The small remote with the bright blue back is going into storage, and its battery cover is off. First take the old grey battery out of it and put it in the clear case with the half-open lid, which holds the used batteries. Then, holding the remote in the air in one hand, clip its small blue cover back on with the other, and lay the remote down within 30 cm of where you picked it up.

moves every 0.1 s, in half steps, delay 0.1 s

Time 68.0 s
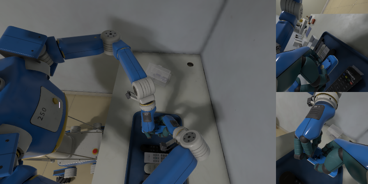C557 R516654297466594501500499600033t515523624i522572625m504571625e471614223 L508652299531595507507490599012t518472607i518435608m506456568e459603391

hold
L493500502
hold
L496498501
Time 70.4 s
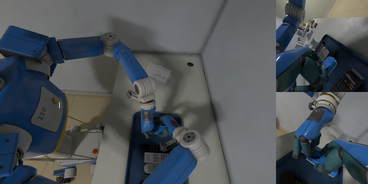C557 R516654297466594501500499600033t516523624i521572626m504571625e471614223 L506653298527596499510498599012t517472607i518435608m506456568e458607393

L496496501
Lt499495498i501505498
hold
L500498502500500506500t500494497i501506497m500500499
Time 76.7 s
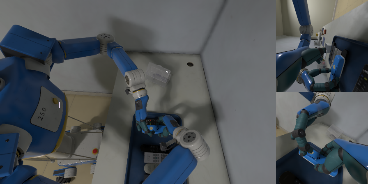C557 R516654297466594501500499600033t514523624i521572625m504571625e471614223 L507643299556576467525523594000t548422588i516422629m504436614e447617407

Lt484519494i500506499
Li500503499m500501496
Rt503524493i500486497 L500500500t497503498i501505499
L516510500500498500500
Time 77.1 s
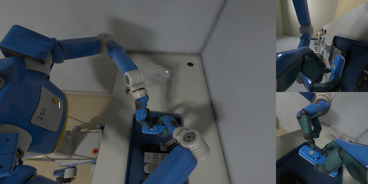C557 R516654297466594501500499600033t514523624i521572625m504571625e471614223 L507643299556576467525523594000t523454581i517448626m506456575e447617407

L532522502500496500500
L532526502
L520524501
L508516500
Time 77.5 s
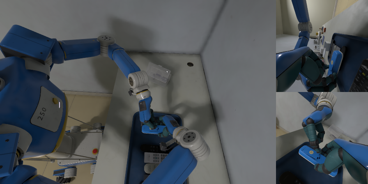C557 R516654297466594501500499600033t515523624i521572625m504571625e471614223 L512646299557576467524523594000t521456581i518452625m506457574e447619405

L500510500
L494504499
L492502498
L492500498
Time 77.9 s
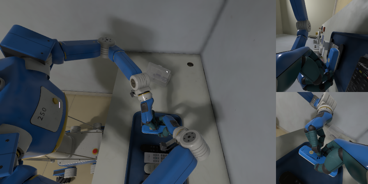C557 R516654297466594501500499600033t515523624i521572625m504571625e471614223 L513649299557576468524523594000t521456581i518452625m506457574e447620405

L492500498i500501500
L496496499
L498494500
L504494499i499500500
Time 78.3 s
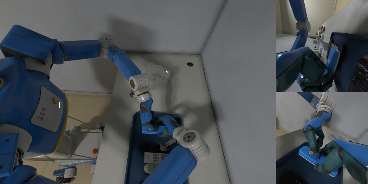C557 R516654297466594501500499600033t515523624i522572626m504571625e471614223 L512650299557576468524523594000t521456580i518452624m506457574e447621405

L506496500
L504500499i500499500
L502504500
L502506500
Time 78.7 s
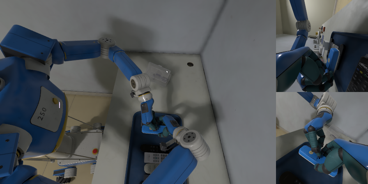C557 R516654297466594501500499600033t515523624i522572626m504571625e471614223 L513649298557576468524523594000t521456580i517453624m506457574e448620404

Rt503526493i499485496 L502506500i500501500
Rt504529491i499483495m500488496 L500504500i500501500
Rt504532489i499480494m500487496
Rt504531490i499481495m500488496 Li500499500
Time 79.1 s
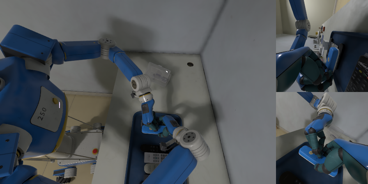C557 R516654297466594501500499600033t515523624i521572625m504571625e471614223 L514651298557576468524523594000t521456580i517453624m506457574e448621404

Rt503526492i499485496m500490497
Rt503524493i500486497
Rt502524493m500491497 L496492501
Rt502527491i500484495m501490496 L491484502
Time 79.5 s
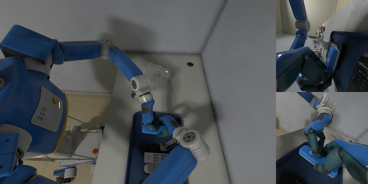C557 R516654297466594501500499600033t516523624i521572625m504571625e471614223 L514651298557576468524523594000t521456580i518454624m506457574e447621404

Rt502524493i499486496m501491497 L484474504i499497501
L476468504i499498501
L472466503
L471468501
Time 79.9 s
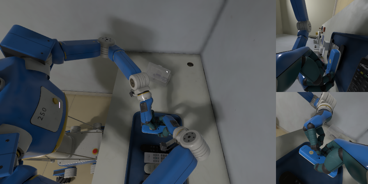C557 R516654297466594501500499600033t516523624i521572625m504571625e471614223 L512647299557576468524523594000t521456580i517453624m506457574e447619405

L479476501
L487486501
hold
hold
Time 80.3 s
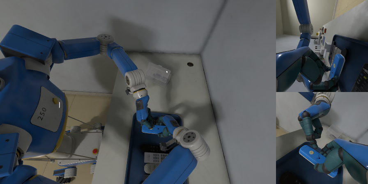C557 R516654297466594501500499600033t516523624i521572625m504571625e471614223 L508643299557576468524523594000t521456580i517452624m506457574e446617407

hold
R501508494500504502500 L493488513504500507500e502480507
R505520489500508502500 L487480528509498515500
R509534482501510504500 L483470543513498522500
R509540480501512504500 L479468550515498529500
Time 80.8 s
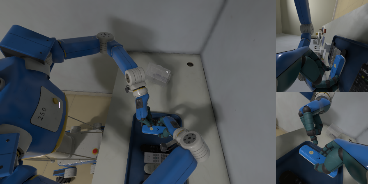C557 R517656296465594501502500600033t516523624i521572625m504571625e471615222 L507642301554579470522521595000t521456580i517452625m506457574e447614409

R509546482501510504500 L478462556516498533500
R506550485500508502500 L477464558516496533500
R502546492500504502500 L477464558516496533500
R499540498t501524493i500486497m500491497 L479464559517496531500
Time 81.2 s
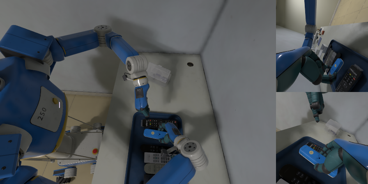C557 R519665293462593504509499600033t516523624i521572625m504571625e469619222 L502636312538590479517516597000t521456580i517452625m506457574e446606412

R498530501 L477464558518498533500
R498520500 L479464559518498533500
R498512500 L478466556517498531500
R498508500 L481468553515496529500e499466504
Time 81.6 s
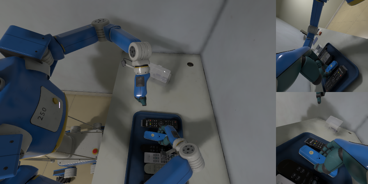C557 R519672292462592504510499600033t515523624i521572625m504571625e469622223 L498630323518598490513508599000t521456580i517452625m506457574e445599414

L483474541513498524500e500472502
L488480530510498519500e502478499
L492488516
hold
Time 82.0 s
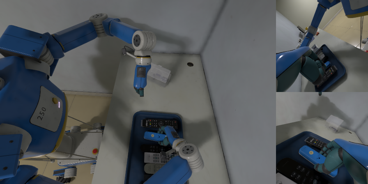C557 R519673292462592504510499600033t515523624i521572625m504571625e469622223 L494626332502600499510501599000t521456580i517452625m506457574e445593415

hold
hold
Rt501518495i500489498m500493498
Rt500506499i500496500m500498500
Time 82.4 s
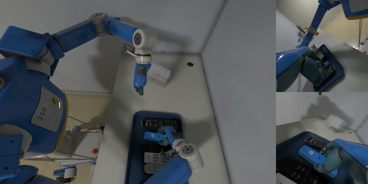C557 R519673292462592504510499600033t515523624i521572625m504571625e469623223 L494625333500600499510500600000t521456580i517452625m506457574e445593415

Rt500499500i500501500m500501500
Rt500497500i500503500m500503500
Rt500496500i500504500m500504500
hold
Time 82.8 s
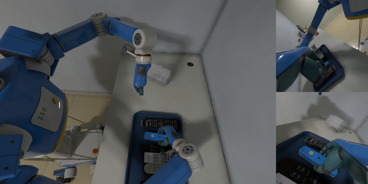C557 R519673292462592504510499600038t515520624i522574626m504573625e469623223 L494625333500600500510500600000t521456580i517452625m506457574e445593415

Rt500497500i500500499
Ri500499500
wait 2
R498492500
R498482500
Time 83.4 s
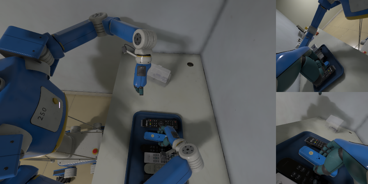C557 R519673292462592504510499600043t515517624i522575626m504575626e469623223 L494625333500600500510500599000t521456580i517452625m506457574e445593415

R498462500
R496442499t500501500
R496418493500500498500e505462481
R496404484e504452474
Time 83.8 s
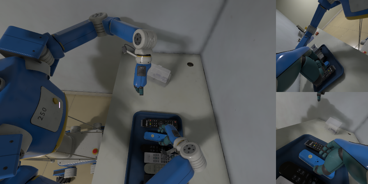C557 R519666292462592504510499600043t515518624i522575626m504576626e469620222 L494625333500600500510500599000t521456580i517452625m506457574e445593415

R494396474499500496500
R494398467499500496500
R495412470500500494500
R496432476
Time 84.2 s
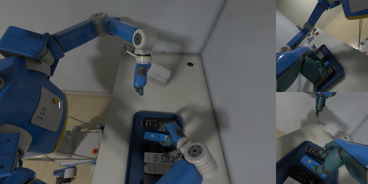C557 R518647287465594504510500600042t515518624i522575626m504576626e469611216 L494625333500600499510500599000t521456580i517452625m506457574e445593415

R495462486
hold
hold
hold
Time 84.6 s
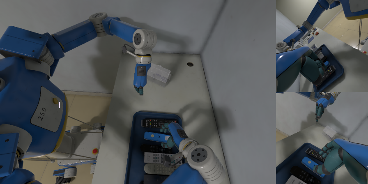C557 R518641285466594504510499600042t515518624i522575626m504576626e468608213 L494625333500600500510500600000t521456580i517452625m506457574e445593415

hold
hold
hold
hold
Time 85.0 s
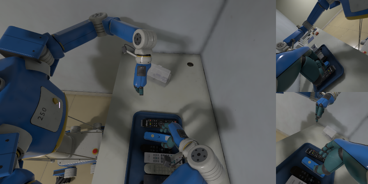C557 R518641285466594504510499600042t515518624i522575626m504576626e468608213 L494625333500600500510500600000t521456580i517452625m506457574e445593415

hold
hold
hold
hold
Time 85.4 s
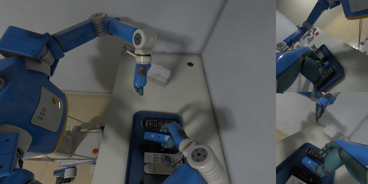C557 R518641285466594504510499600042t515518624i522575626m504576626e468608213 L494625333500600500510500599000t521456580i517452625m506457574e445593415

done
